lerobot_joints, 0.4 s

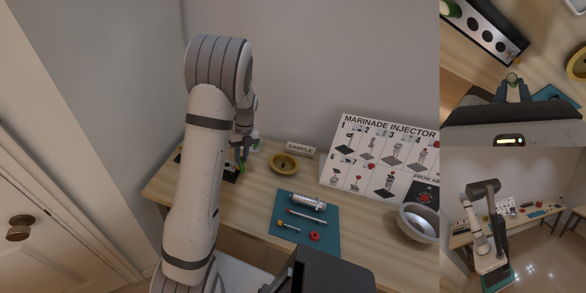R joints 85 27 106 -3 61 -36, 86 -454 122, -7 24 -97, -73 -67 -11, 23. Torso joints 516. Base. Head -67 43. Camera -44 74 693, 28 -67 -68, -92 -39 0
{"j1.pos": 85.2, "j2.pos": 27.1, "j3.pos": 106.4, "j4.pos": -3.5, "j5.pos": 60.9, "j6.pos": -36.4, "grip.pos": 21, "t1.pos": 516.3, "forward.pos": 0.0, "left.pos": 0.0, "turn_left.pos": 0.0, "pan.pos": -67.3, "tilt.pos": 43.0}

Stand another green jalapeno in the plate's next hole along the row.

{"j1.pos": 87.5, "j2.pos": 20.3, "j3.pos": 115.0, "j4.pos": 10.2, "j5.pos": 48.1, "j6.pos": -54.1, "grip.pos": 19, "t1.pos": 516.3, "forward.pos": 0.1, "left.pos": 0.0, "turn_left.pos": 0.0, "pan.pos": -67.2, "tilt.pos": 43.1}
